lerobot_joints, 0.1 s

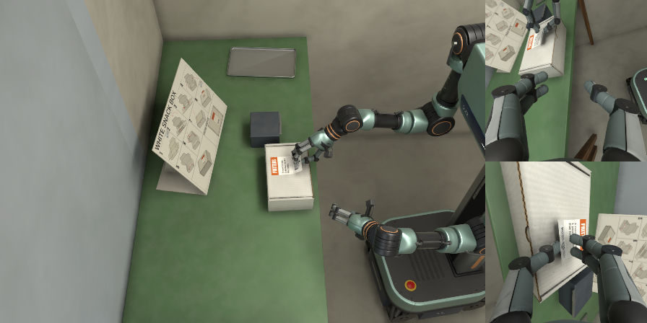R joints 1 -5 106 3 -62 -1, 585 -190 887, 72 11 -69, 70 -7 72, 11, tips 0 -15 144, 12 13 146, -12 14 146. L joints 5 -1 105 48 -88 -11, 491 53 920, 25 -76 -60, -87 10 -48, 56, tips 0 37 145, 12 -35 146, -12 -36 147. Torso joints 749. Base. Camera 841 764 2368, -3 -55 -83, -99 15 -6
{"right_j1.pos": 1.2, "right_j2.pos": -5.0, "right_j3.pos": 106.5, "right_j4.pos": 3.0, "right_j5.pos": -61.7, "right_j6.pos": -0.9, "right_grip.pos": 9, "right_thumb_x.pos": 0.0, "right_thumb_y.pos": -14.6, "right_thumb_z.pos": 144.4, "right_index_x.pos": 11.5, "right_index_y.pos": 13.3, "right_index_z.pos": 146.0, "right_middle_x.pos": -11.5, "right_middle_y.pos": 13.6, "right_middle_z.pos": 146.0, "left_j1.pos": 4.5, "left_j2.pos": -1.3, "left_j3.pos": 105.1, "left_j4.pos": 48.4, "left_j5.pos": -88.3, "left_j6.pos": -11.1, "left_grip.pos": 44, "left_thumb_x.pos": 0.0, "left_thumb_y.pos": 37.0, "left_thumb_z.pos": 145.3, "left_index_x.pos": 11.5, "left_index_y.pos": -35.5, "left_index_z.pos": 146.4, "left_middle_x.pos": -11.5, "left_middle_y.pos": -35.8, "left_middle_z.pos": 146.7, "t1.pos": 749.2, "forward.pos": 0.0, "left.pos": 0.0, "turn_left.pos": 0.0}

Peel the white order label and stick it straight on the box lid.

{"right_j1.pos": 7.7, "right_j2.pos": -5.7, "right_j3.pos": 103.4, "right_j4.pos": -0.1, "right_j5.pos": -74.8, "right_j6.pos": 1.6, "right_grip.pos": 16, "right_thumb_x.pos": 0.0, "right_thumb_y.pos": -20.9, "right_thumb_z.pos": 145.0, "right_index_x.pos": 11.5, "right_index_y.pos": 15.8, "right_index_z.pos": 146.1, "right_middle_x.pos": -11.5, "right_middle_y.pos": 16.1, "right_middle_z.pos": 146.0, "left_j1.pos": 4.5, "left_j2.pos": -1.3, "left_j3.pos": 105.1, "left_j4.pos": 48.4, "left_j5.pos": -88.3, "left_j6.pos": -11.1, "left_grip.pos": 44, "left_thumb_x.pos": 0.0, "left_thumb_y.pos": 37.3, "left_thumb_z.pos": 145.1, "left_index_x.pos": 11.5, "left_index_y.pos": -35.3, "left_index_z.pos": 146.4, "left_middle_x.pos": -11.5, "left_middle_y.pos": -36.4, "left_middle_z.pos": 146.7, "t1.pos": 749.2, "forward.pos": 0.1, "left.pos": -0.2, "turn_left.pos": 0.0}
